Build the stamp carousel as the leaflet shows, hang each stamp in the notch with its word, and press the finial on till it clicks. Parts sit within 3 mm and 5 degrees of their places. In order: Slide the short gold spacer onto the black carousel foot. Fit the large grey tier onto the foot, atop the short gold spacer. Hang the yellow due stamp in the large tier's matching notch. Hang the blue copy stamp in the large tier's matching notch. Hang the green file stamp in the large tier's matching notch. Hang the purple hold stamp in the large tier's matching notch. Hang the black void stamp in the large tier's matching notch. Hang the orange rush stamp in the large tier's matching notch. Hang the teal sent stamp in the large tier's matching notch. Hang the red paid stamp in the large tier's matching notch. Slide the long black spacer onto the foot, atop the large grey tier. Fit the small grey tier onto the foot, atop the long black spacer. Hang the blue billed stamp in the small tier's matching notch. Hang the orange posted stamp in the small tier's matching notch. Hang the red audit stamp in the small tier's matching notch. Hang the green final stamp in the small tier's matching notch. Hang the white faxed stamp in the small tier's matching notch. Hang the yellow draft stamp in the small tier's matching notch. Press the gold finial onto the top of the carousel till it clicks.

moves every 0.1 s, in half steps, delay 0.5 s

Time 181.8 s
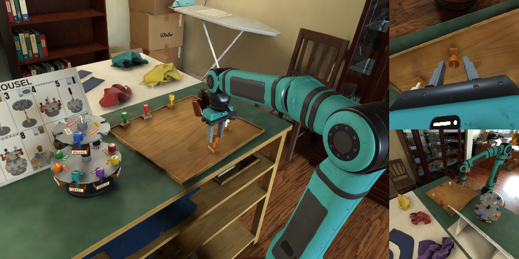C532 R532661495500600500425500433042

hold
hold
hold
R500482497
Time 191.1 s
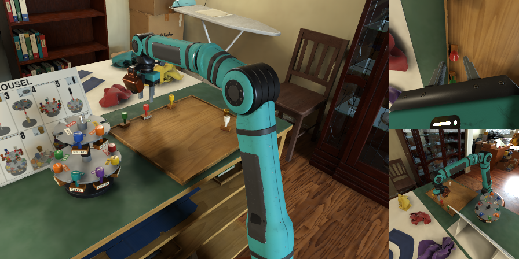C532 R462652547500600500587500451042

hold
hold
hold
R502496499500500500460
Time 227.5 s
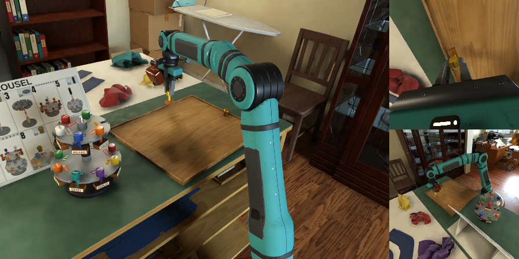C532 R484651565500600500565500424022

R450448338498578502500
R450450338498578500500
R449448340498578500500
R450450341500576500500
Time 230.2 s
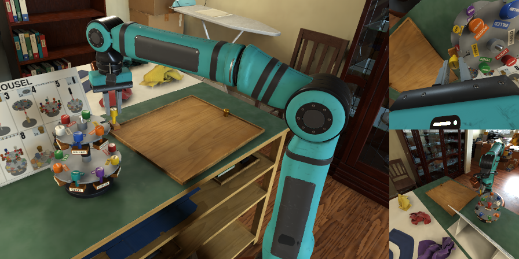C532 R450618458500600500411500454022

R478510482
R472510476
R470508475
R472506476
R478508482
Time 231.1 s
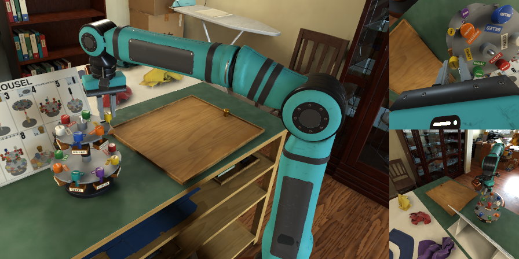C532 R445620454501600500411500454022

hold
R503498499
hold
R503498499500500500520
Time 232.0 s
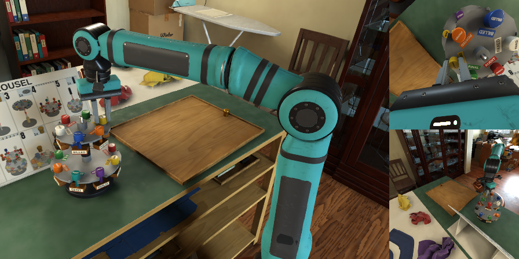C532 R442622452500600500411500454022

R503484499
R504470502
R512450511
R526444525
R549460548501498503500
R571490571
R594518592500496500500
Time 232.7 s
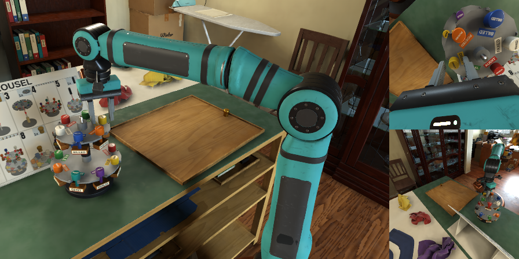C532 R442622452501600500411500454042

R607534606
R614544613501496498500
R616546617
R617548616502496501500
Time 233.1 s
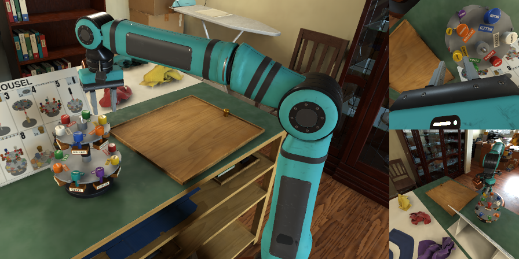C532 R445615455500600500411500454042

R618548618
R618548616
R618548617501496498500
R618548617
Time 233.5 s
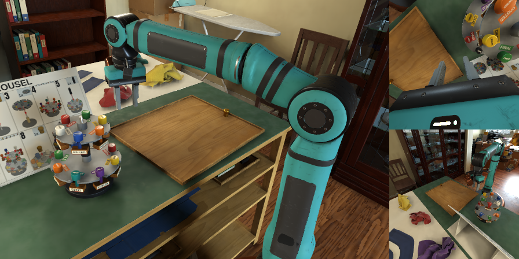C532 R460619471500600499412500452042

R615548617501496498500
R616548618
R617550617503496499500
R616548618
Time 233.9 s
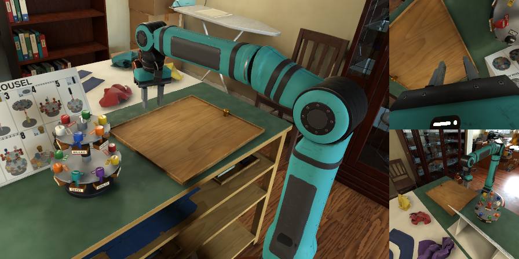C532 R478627489499600499413499451042

R616548618503496499500
R616548617
R616548617501496498500
R616550616
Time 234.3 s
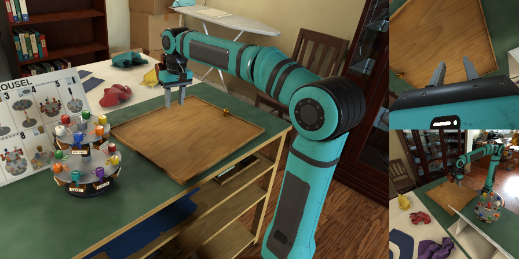C532 R495634507499600499414499449042

R615548618501496498500
R615550617
R614548615503496499500
R608546609
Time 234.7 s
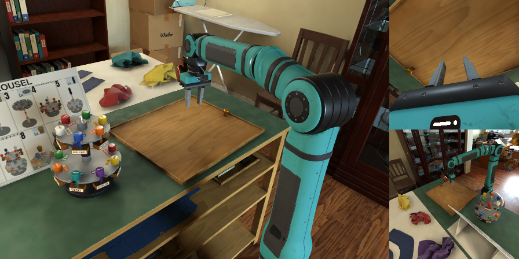C532 R513642526499600499415499448042

R597540598
R575530575502498497500
R553520554
R529510529501498498500
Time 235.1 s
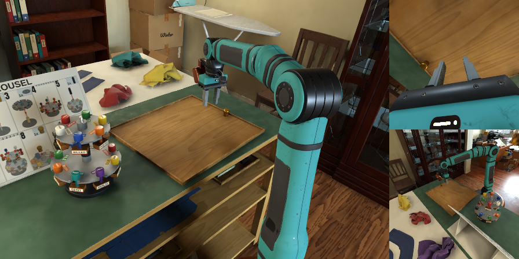C532 R531650544499600499416499446042

hold
hold
hold
R501498498
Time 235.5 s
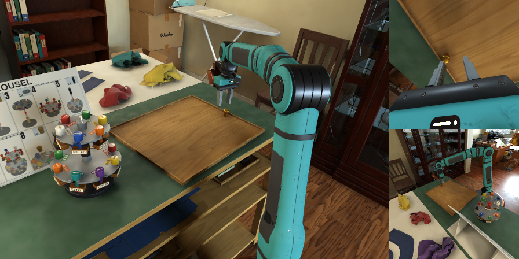C532 R547657560499600500416499445042

hold
hold
hold
R498498496
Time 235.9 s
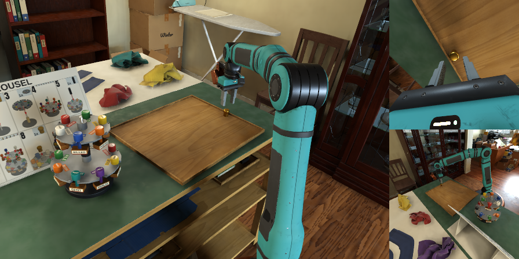C532 R550659564499600500417499444042

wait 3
R499496497
hold
hold
R499506497
R499518497
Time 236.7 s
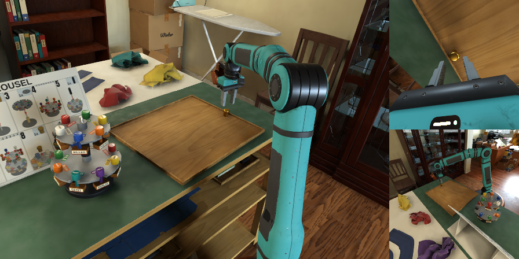C532 R550659564500600500417500444042

R499538497
R499550497
R501552496
R501542496
R499526497
R499514497
hold
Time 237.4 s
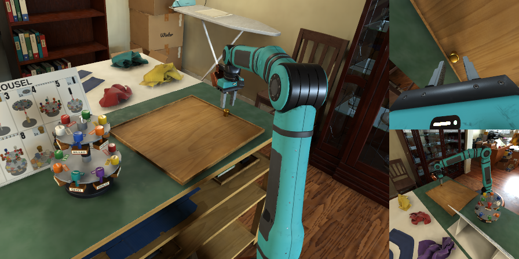C532 R550662564500600500417500444042

hold
hold
R499498497501500498460
R499498497501500498460
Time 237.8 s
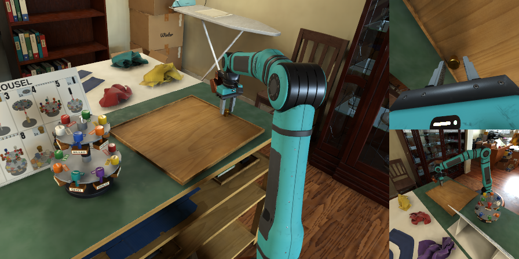C532 R550669564500600500417499444042

R499496497500500500462
hold
hold
hold
hold
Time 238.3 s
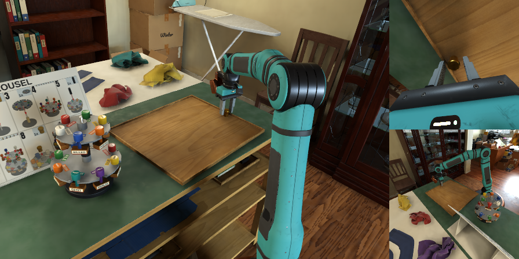C532 R550670564500600500417500444039

hold
hold
hold
R499482497
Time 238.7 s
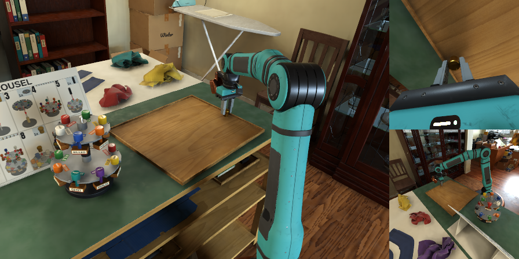C532 R550670564500600500417500444027

R496466495
R482450481
R463442461
R435440432
R411440409
R395440391500498500500
R388440384
R383440380
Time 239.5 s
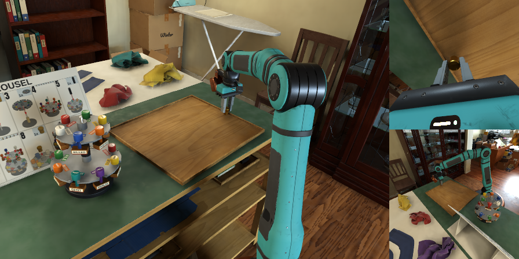C532 R550666564500600500417500444027

R383440380
R382440378
R384440379
R382440378499498502500
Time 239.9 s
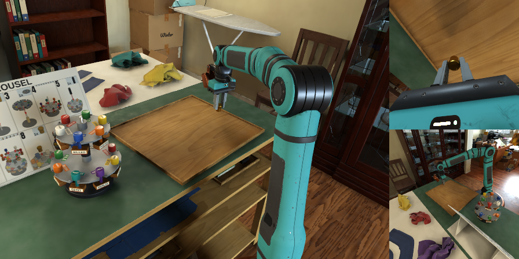C532 R538658552500600500417500444027

R381442380
R381442380
R383442380
R384440380
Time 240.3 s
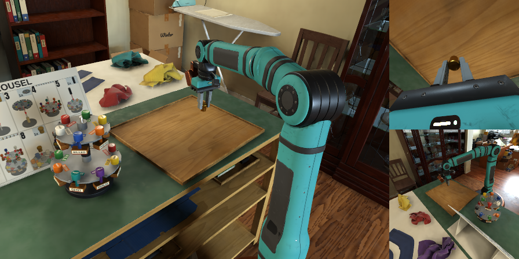C532 R520649534500600500417500444027

R384440380
R381440381499498502500
R381440381
R381440380
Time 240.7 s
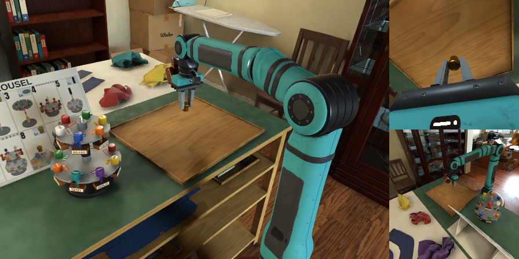C532 R501640515500600500418500443027

R382440380
R383440381
R383440381
R384440381499498502500
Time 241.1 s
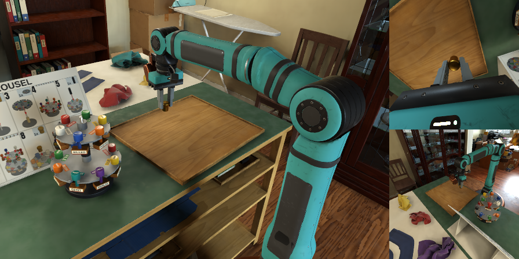C532 R483631497500600501418500443027

R382442380
R384442381
R386444384
R399450397
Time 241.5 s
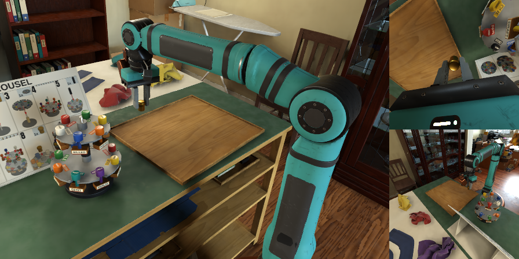C532 R465622478500600501418500442027

R416458415
R442476441
R465490463
hold
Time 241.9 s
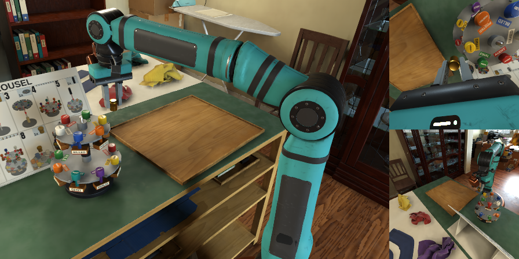C532 R446613460500600501419500441027

hold
hold
hold
R503498500
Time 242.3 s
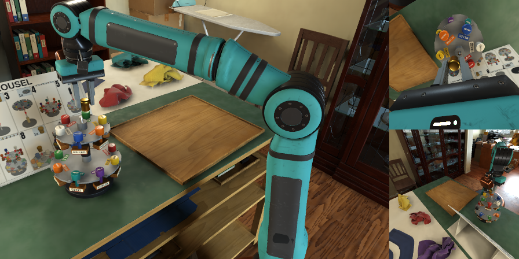C532 R432606445500600501419500441027

hold
R504498501
R506500502
hold
hold
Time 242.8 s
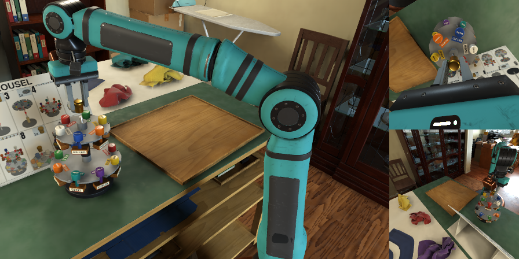C532 R430607443499600500419500441027

hold
hold
hold
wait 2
R503506500500498500500
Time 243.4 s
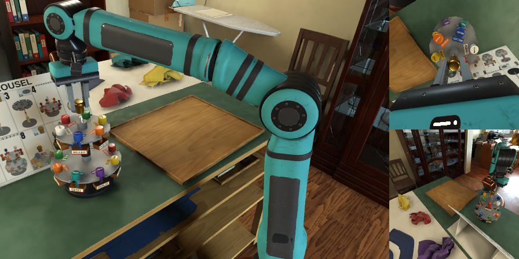C532 R430607443500600500419500441027

R503514500
R503522500
R503524500500500500500
R503524500
R503524500
R503522500
R503522500
R503520500
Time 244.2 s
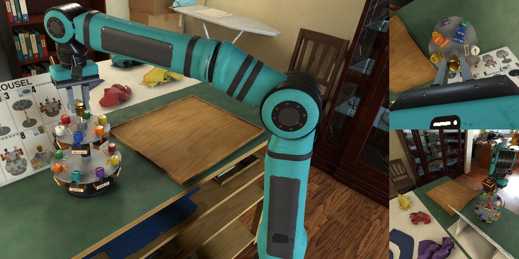C532 R430610443500600500419500441027

R503522500
hold
hold
hold
